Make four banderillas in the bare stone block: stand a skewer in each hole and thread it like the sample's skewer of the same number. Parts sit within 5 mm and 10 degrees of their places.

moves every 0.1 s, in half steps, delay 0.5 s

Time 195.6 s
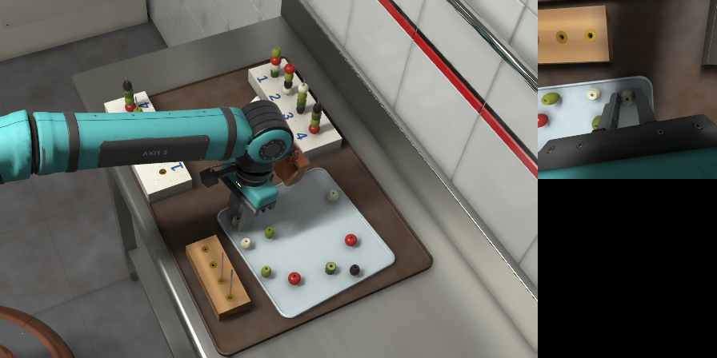C552 R500780438484598487439500579025

hold
R491474505
R483450515
R464426536500498500500
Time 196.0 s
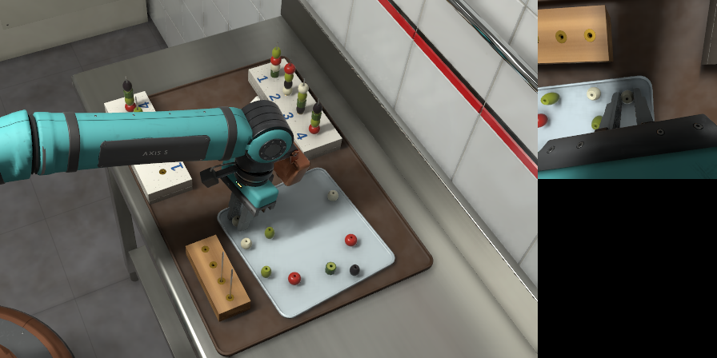C552 R500780438483598487439500579021

R443416561
R424416579500496500500
R414424590500496500500
R410434595500494500500
R407442597
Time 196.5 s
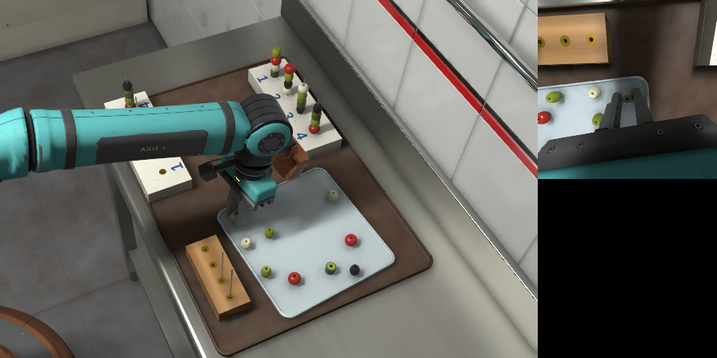C552 R499775440483598487439500579021

R405448601500496500500
R405450601503496501500
R403452602503496501500
R403454602501494502500
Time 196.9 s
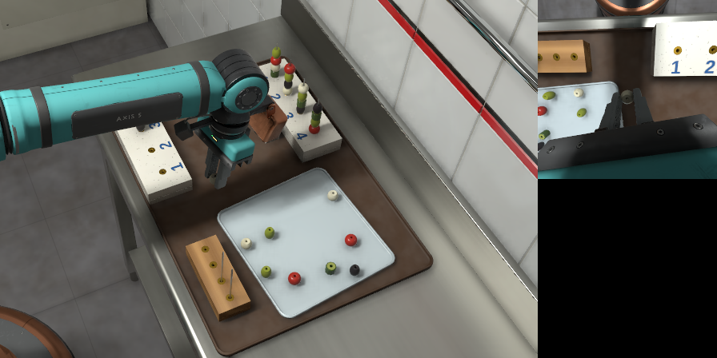C552 R487762453484598486437500578021

R405456601
R410460595501496502500
R428468577
R446478554501498502500
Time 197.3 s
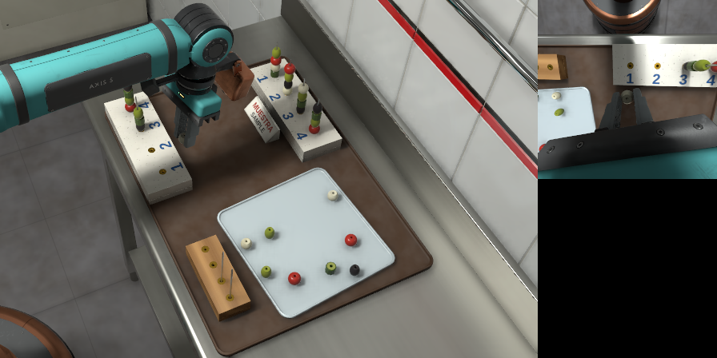C552 R472754469485598486435501576021

R469490530
hold
hold
hold
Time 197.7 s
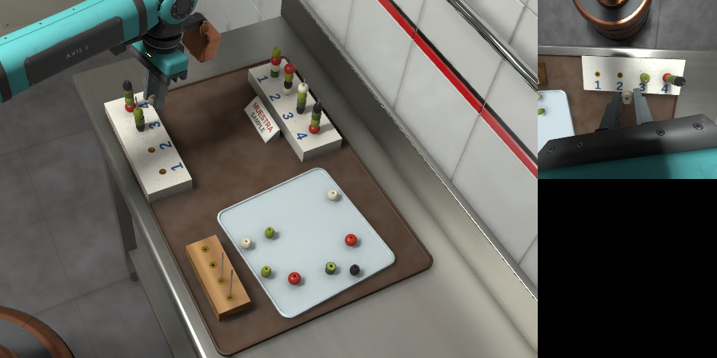C552 R457747486485598486433501574021

hold
hold
hold
hold
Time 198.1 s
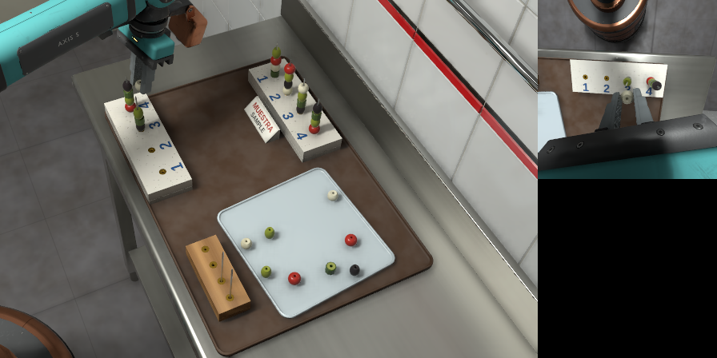C552 R451745491484598486432500574021

R501498497
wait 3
R490498492
R484500486
R482504483
R484506486
R489510490
R494512494
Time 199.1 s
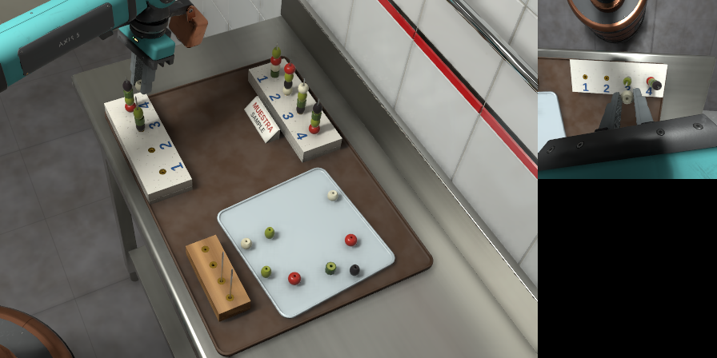C552 R452745491484598486432500574021

R498516497
R499520498
R499526498
R500530500
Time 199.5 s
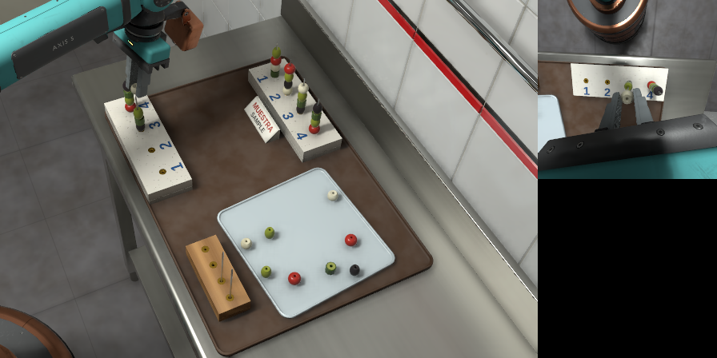C552 R449746489484598486432500574021

R500532500
R500532500
R499526498
R499516498
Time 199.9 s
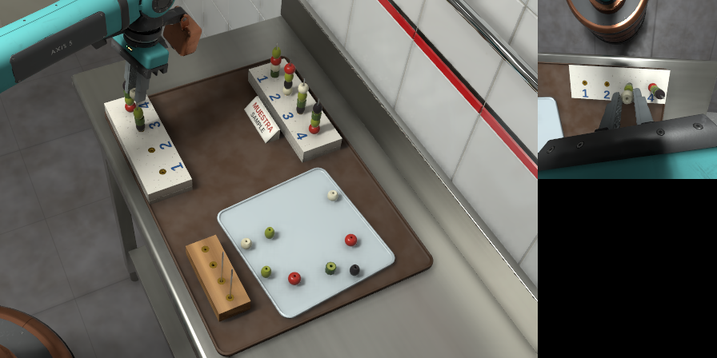C552 R449749489484598486432500574021

hold
R499502498
hold
hold
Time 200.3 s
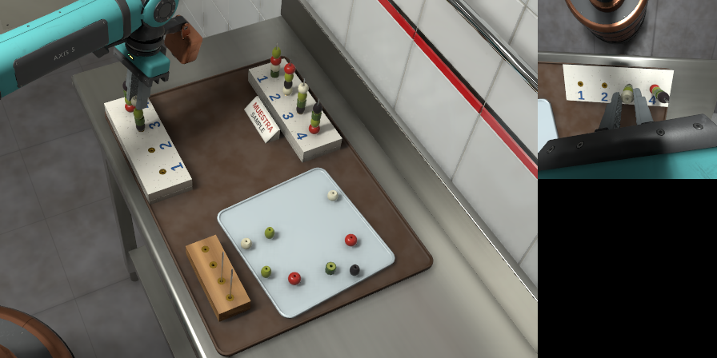C552 R449755489484598486432500574021

hold
R499498498502500499509
hold
hold
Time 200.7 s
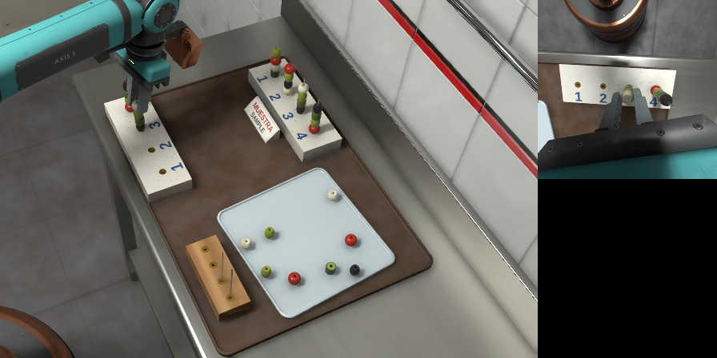C552 R449757489484598486432500574021

hold
R500496500
R510484508
R520470518
R538452524
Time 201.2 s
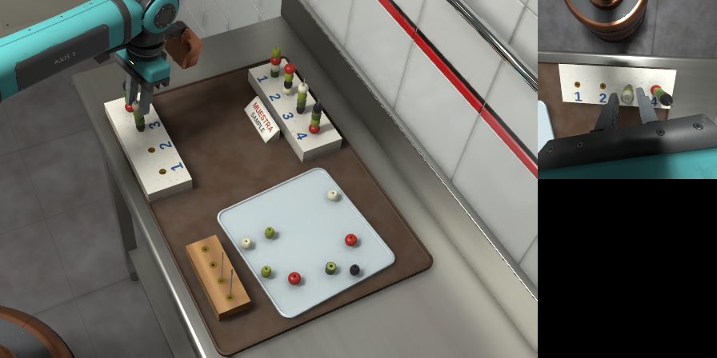C552 R449757489484598486432500574030

R553442517
R563446480
R566456436500500500497
R562470394
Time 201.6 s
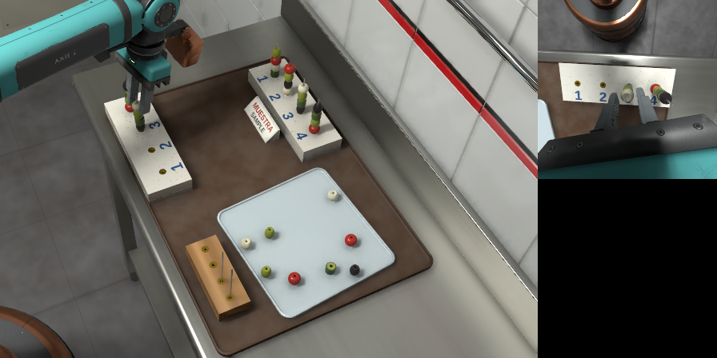C552 R450756490485598486432500574030

R557480374499500498497
R552488367
R549492365499500498497
R550492364
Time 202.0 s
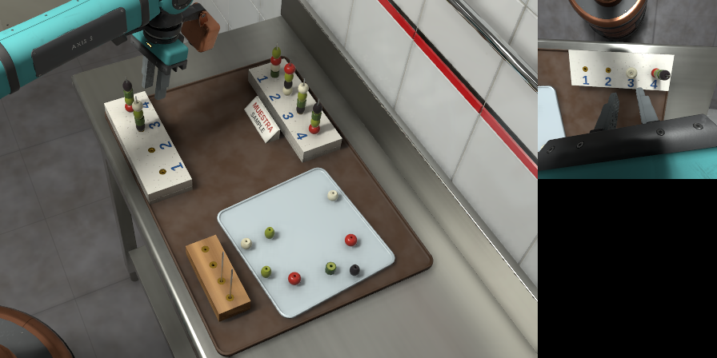C552 R459748491484598486432499574030

R549492362497498499497
R549492362
R547494363
R547494363500500500500
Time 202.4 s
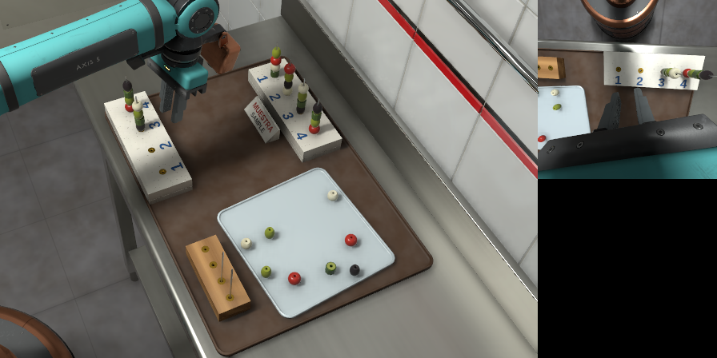C552 R469744471484598487433499574020

R549492365
R550492364
R550494364
R548498368
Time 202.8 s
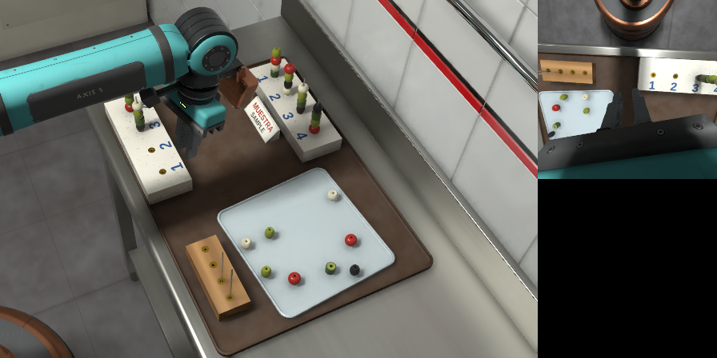C552 R477743448484598486432500574017

R545504374
R534512402
R522518433
R510514466
